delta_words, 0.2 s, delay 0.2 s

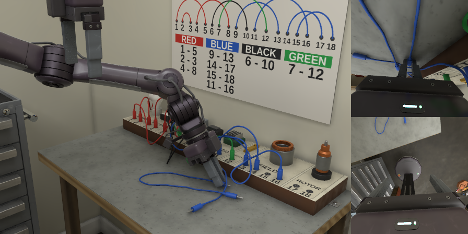R -156 133 634, 0 100 0, 52 0 -85, 110. L 116 494 881, 46 85 -25, 49 0 87, 12. Base. Camera 512, 0 34 94, 100 0 0

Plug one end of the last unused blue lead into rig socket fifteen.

R right 0 L left 8 up 69 away 9 tipaway 9 cw 10 tipright 5 close 6 B500500500
